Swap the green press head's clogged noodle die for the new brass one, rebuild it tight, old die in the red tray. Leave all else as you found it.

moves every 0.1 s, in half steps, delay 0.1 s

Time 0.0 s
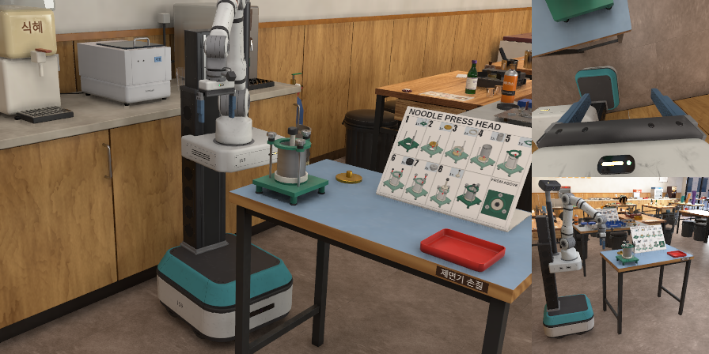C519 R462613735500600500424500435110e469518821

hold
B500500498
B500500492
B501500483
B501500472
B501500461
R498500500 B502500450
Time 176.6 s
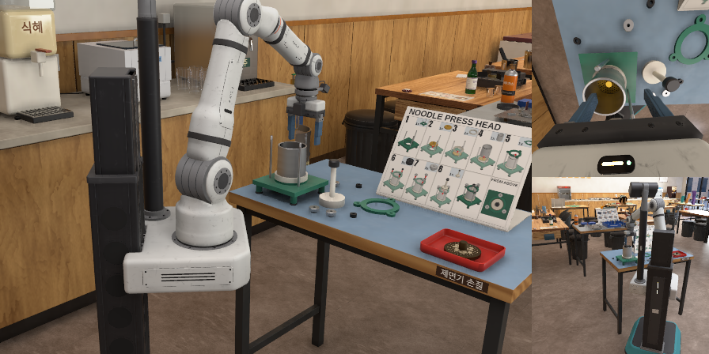C519 R532619697500600500580500440080e481522628

R609508458500478500460
R609514458500478500468
R609520458498478499500
R609528458498480499500
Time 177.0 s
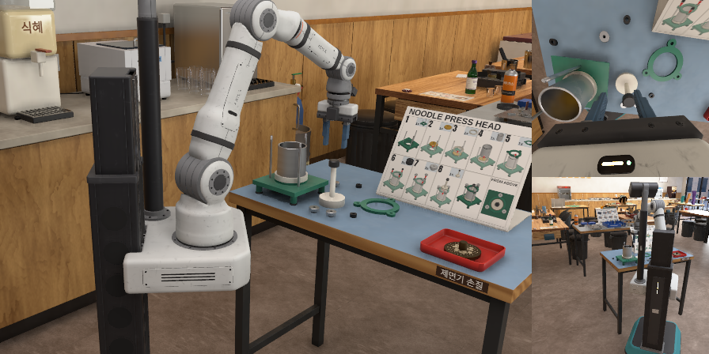C519 R554620689499600501588501453044e491525629

R604542462500480497500
R597556464501482498500
R589568466501482498500
R585578468498484499500
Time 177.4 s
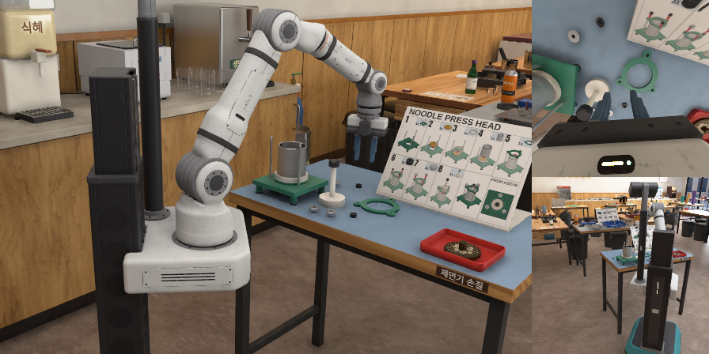C519 R578632680499600501594501467034e509533632

R581580470498484499500
R580580472501484498500
R570568474501486498500
R554554480500490497500
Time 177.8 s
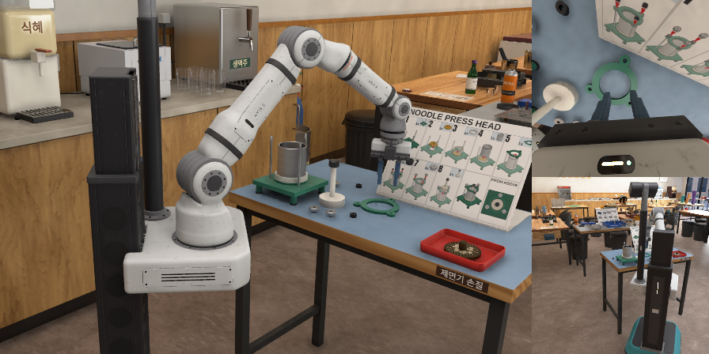C519 R594648674499600500597501478034e524544634

R530530490
hold
hold
R499500502500500500500
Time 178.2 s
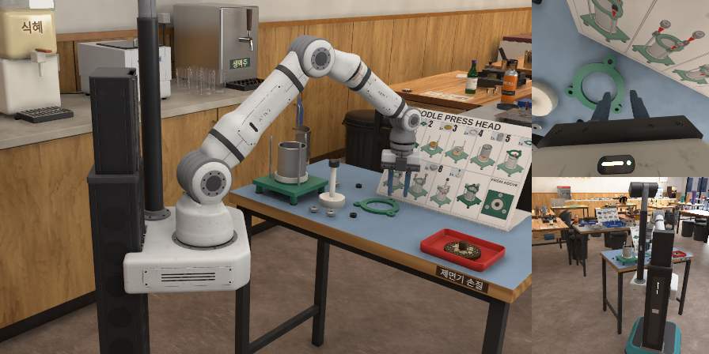C519 R598652673500600500598500480034e527547635

hold
hold
hold
R500510500500498500500
R502522501
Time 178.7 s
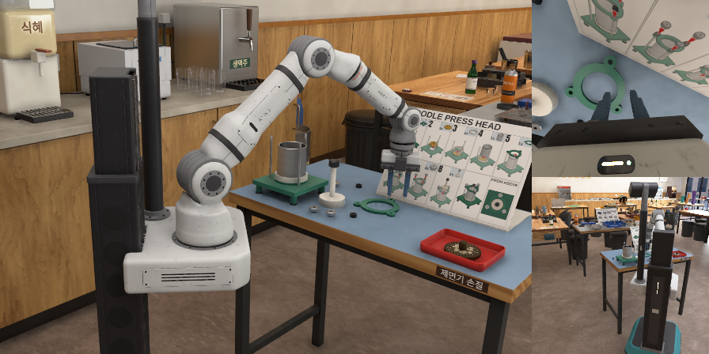C519 R598652673500600500598500480034e527547635

R502536501
R502540501
R500536500
R500526500500498500466
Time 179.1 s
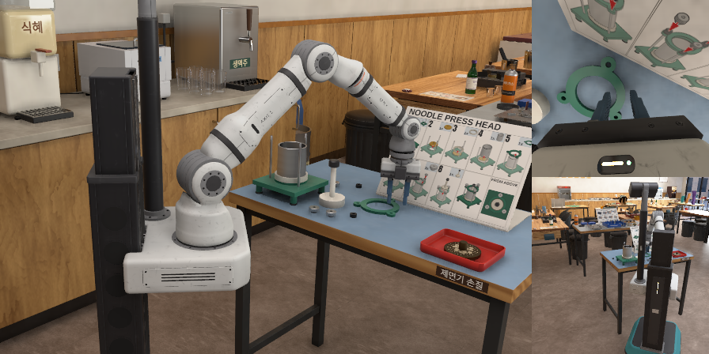C519 R599659673500600500598500481034e529550636

R500514500
R500506500
hold
hold
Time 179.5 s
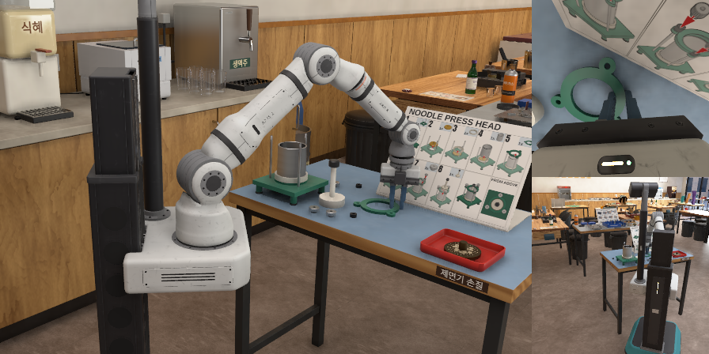C519 R599662673500600500598500482018e531552637

hold
R494466501
R490432503
R481398509
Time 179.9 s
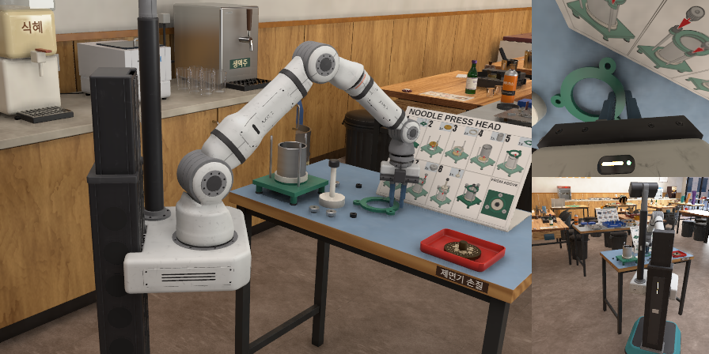C519 R598658673500600500598500482017e530551636

R473386510
R470380510
R467382511
R458392517502502501500
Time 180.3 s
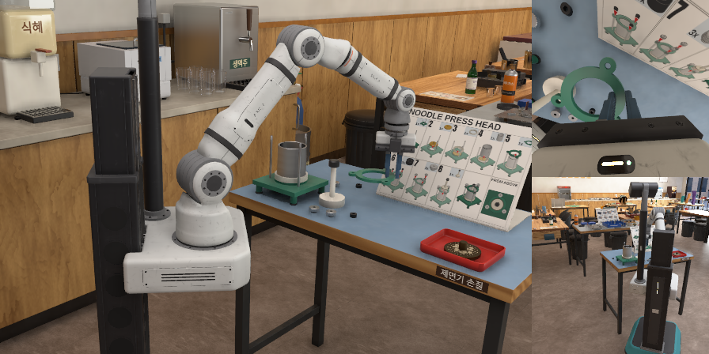C519 R593635675501600500598499482017e520541633

R444406523
R419432530
R403454536499500502500
R392464540
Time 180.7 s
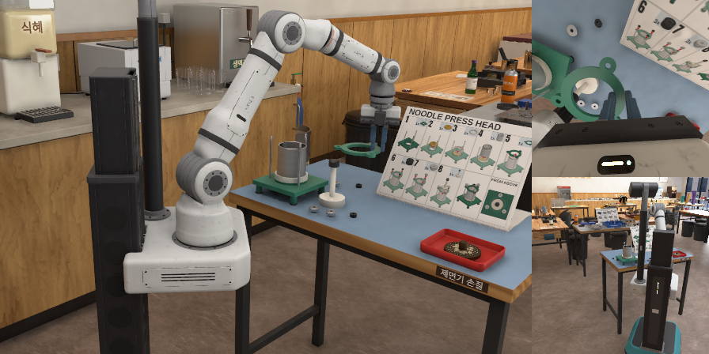C519 R579619680501600500598499481017e508532631

R392466540
R391472542
R391478542
R389486543
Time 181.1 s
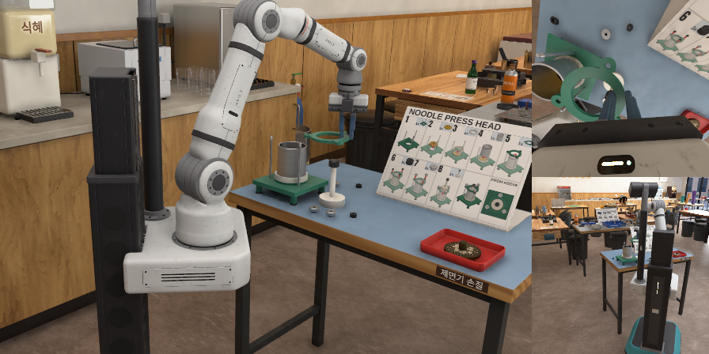C519 R557613689501600500598499481017e493525629

R391494542500502503500
R404498537
R426500528
R458500517
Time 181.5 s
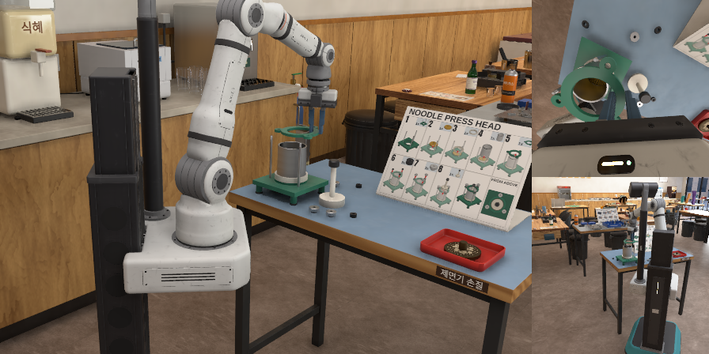C519 R536612697501600500598499480017e483522627

R485498507
hold
hold
hold
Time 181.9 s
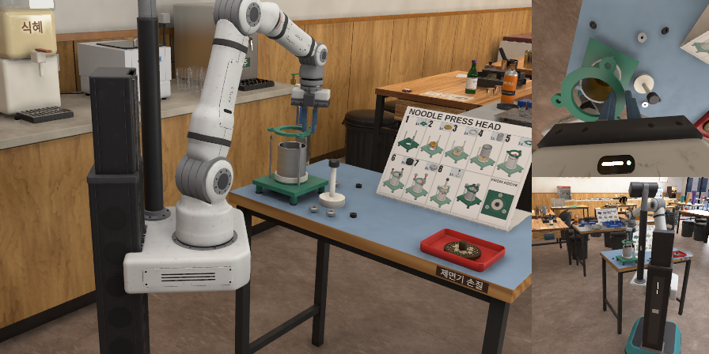C519 R532612698500600500598500480017e481522627

hold
hold
R498498499
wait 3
R500502507502498501500
R499508512502496501500
R499516509
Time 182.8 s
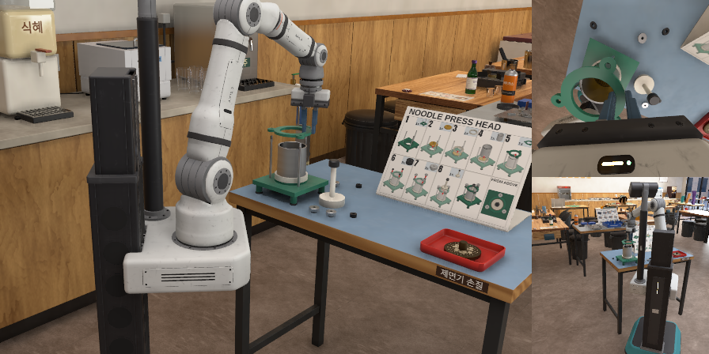C519 R532613699500600500598500481017e481522627

R499518502
R498520499
R500518500
R500520500
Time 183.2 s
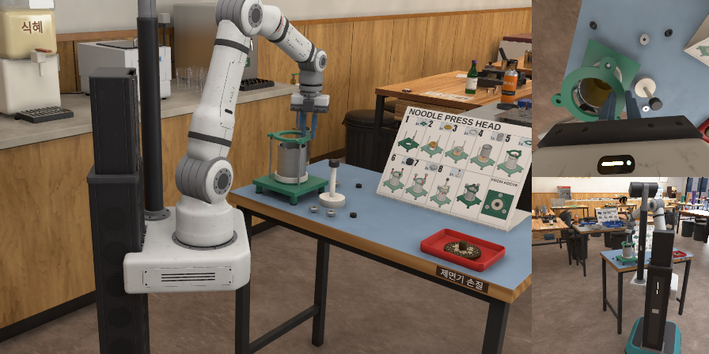C519 R532617699500600501598500482017e482522629

R498518499
R498518499
R500516500
R500510500
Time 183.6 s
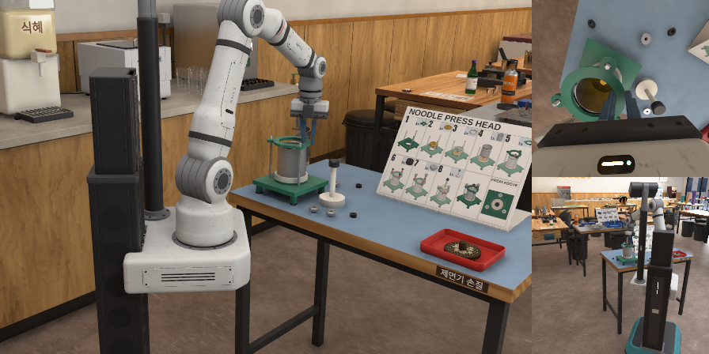C519 R532621699500600501598500482017e483523630

hold
hold
R498500499500500500517
hold
hold
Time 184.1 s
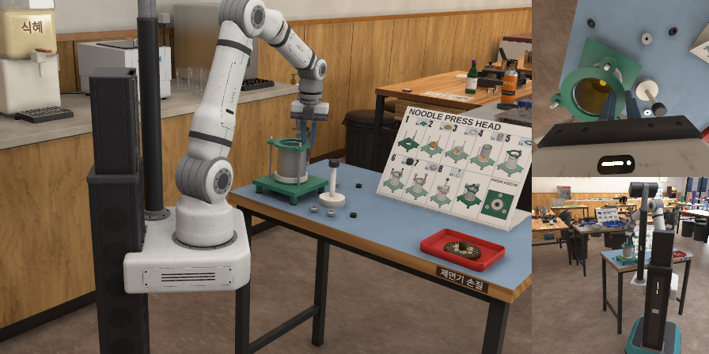C519 R532622699500600501598500482017e484523631

hold
hold
hold
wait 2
R499474512498504499500
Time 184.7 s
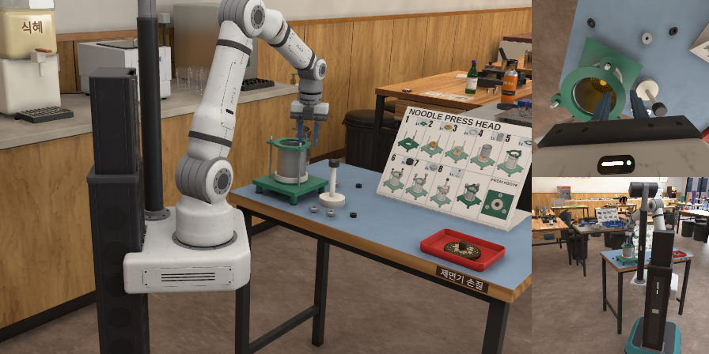C519 R532622699500600501598500482034e484523631

R494450528498510499500
R485450558500522500500
R479468586500532500500
R476490604500538500500
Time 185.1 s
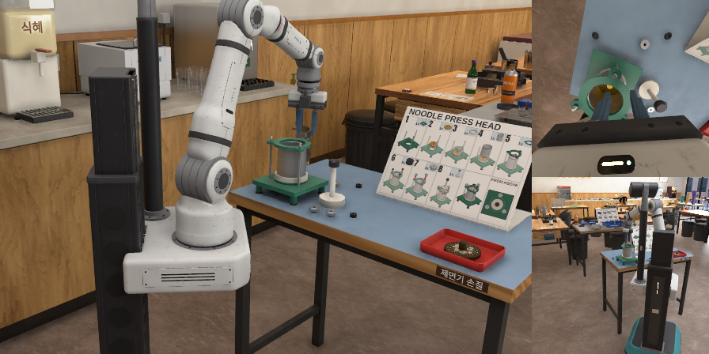C519 R529614710500600500595500468034e484525635

R475510603500538500500
R480544582502532501500
R485578561502524501500
R490596547502518501500
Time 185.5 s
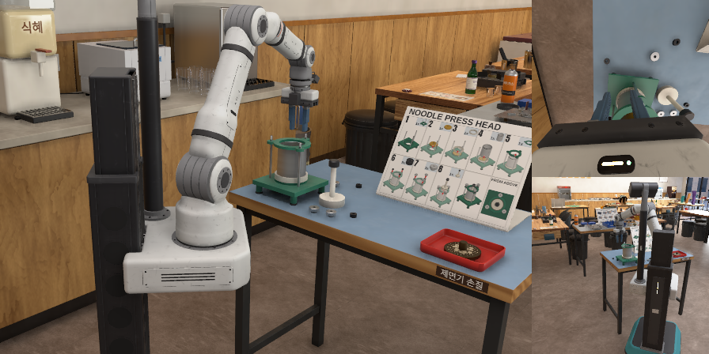C519 R525619727500600500586500448034e486530646

R489600542500516500500
R491600540500516500500
R492598539501516498500
R493584534503514500500
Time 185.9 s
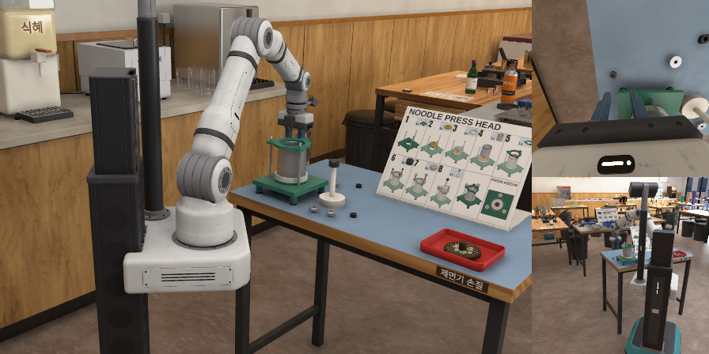C519 R523643737500600500578500437034e490541661

R491564526502510501500
R495534514
R499512504
R500500500501500498500
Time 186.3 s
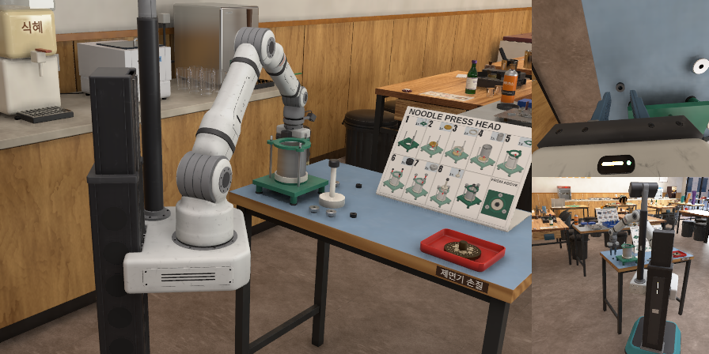C519 R522652740500600500575500434034e491545666

hold
hold
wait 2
R500510500
R500522500
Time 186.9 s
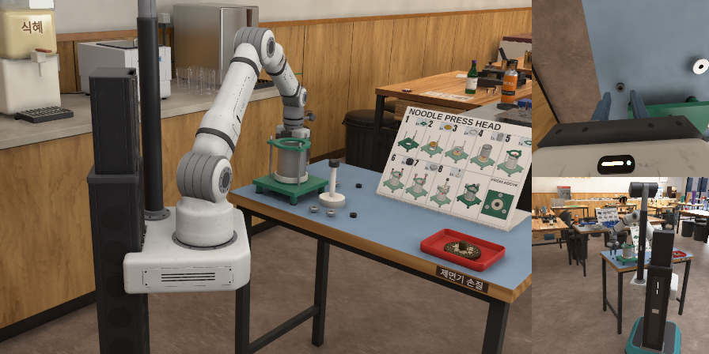C519 R522651740500600500575500434034e491545666

R500536500
R500542500
R498538499
R500528500500500500466
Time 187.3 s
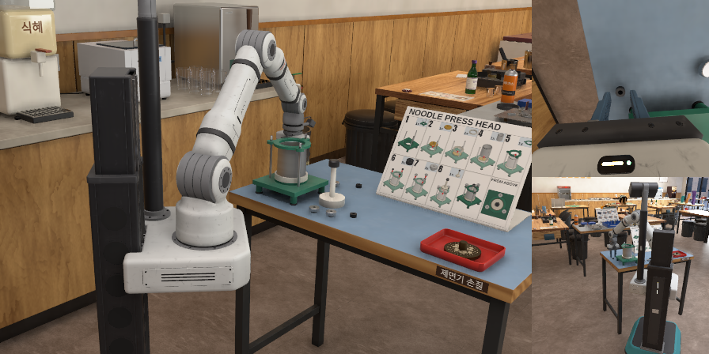C519 R522659740500600500575500434034e492549669

R500514500
hold
hold
hold
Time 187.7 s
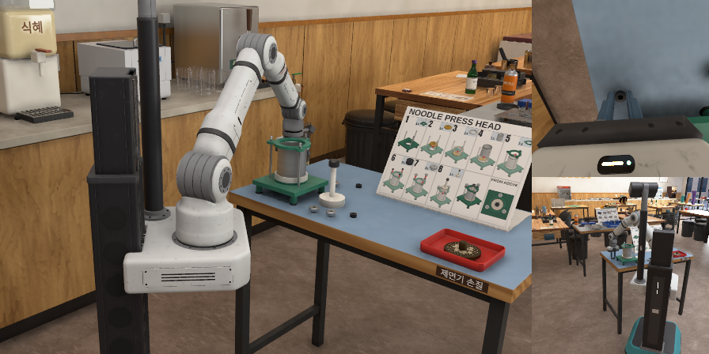C519 R522662740500600500575500434020e493549670

hold
R498470496
R496438492
R492410484
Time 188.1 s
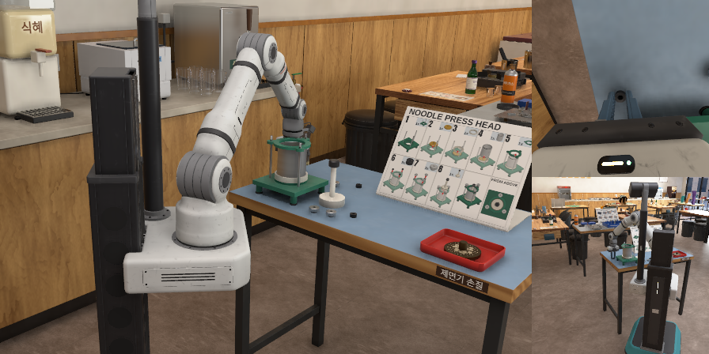C519 R522660740500600500575500434019e492548669

R486402475
R482398467
R479400460
R477402456
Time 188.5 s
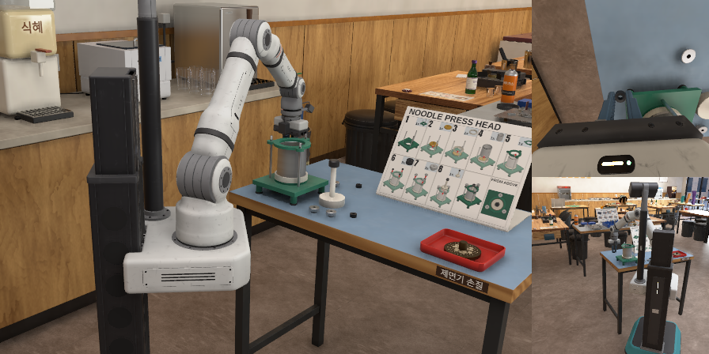C519 R519641735500600501575500434019e488538659

R475406450
R471412442
R465422433
R459436423
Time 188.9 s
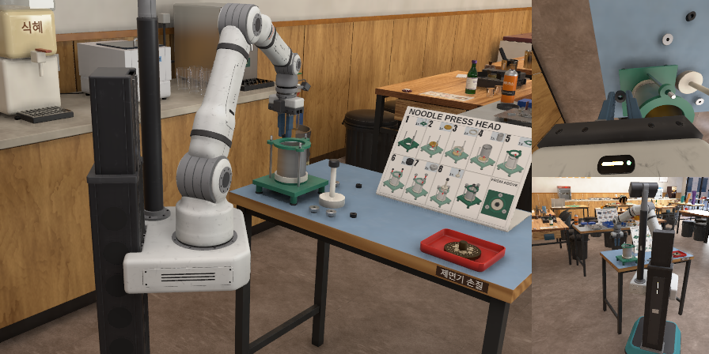C519 R514621725500600501575500434019e481528644

R457450417
R462464426
R471474442
R484486468
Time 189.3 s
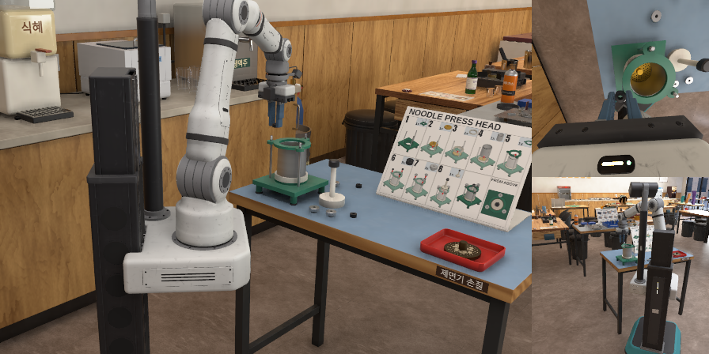C519 R506610709501600501575500434019e473520627

hold
hold
hold
hold
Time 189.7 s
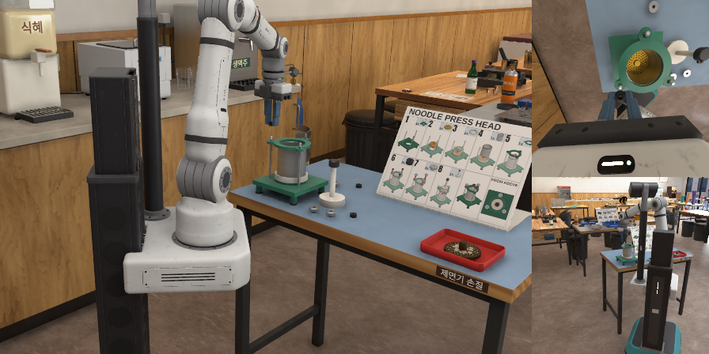C519 R504608705500600500575500434019e471519623

hold
hold
R500512500
R500526500
R500536500
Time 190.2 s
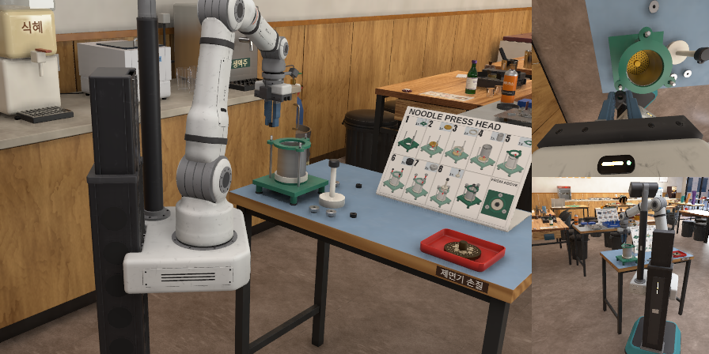C519 R504610705500600500575500434019e472519623

R498538499
R500532497
R500524500
R500522500
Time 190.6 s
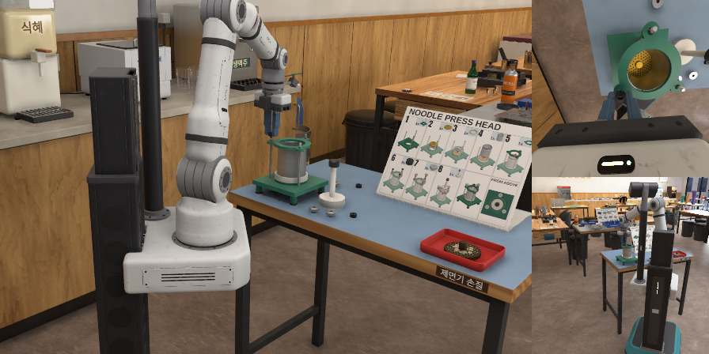C519 R504617704500600500575500434019e472520625

R500520500
R500512500
R500504500
hold
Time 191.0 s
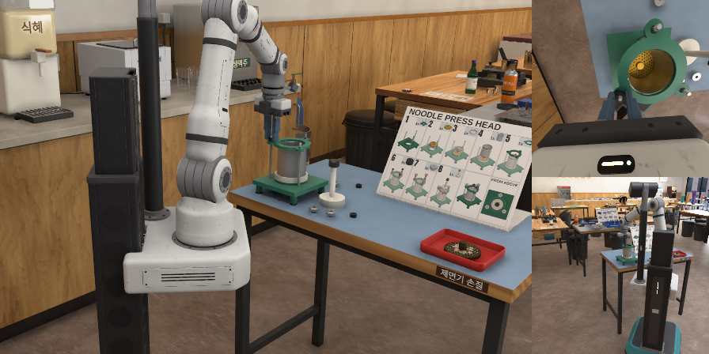C519 R504620705500600500575500434019e473521627

hold
hold
R500500500500500500515
hold
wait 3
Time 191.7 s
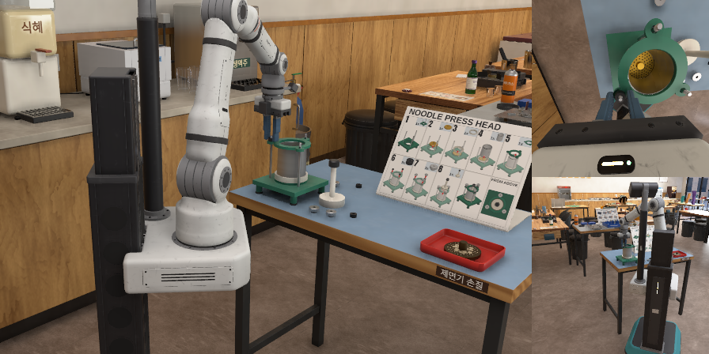C519 R504620705500600500575500434029e473521627

hold
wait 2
R504468501
R513440502500496500500
R549446508500484500500
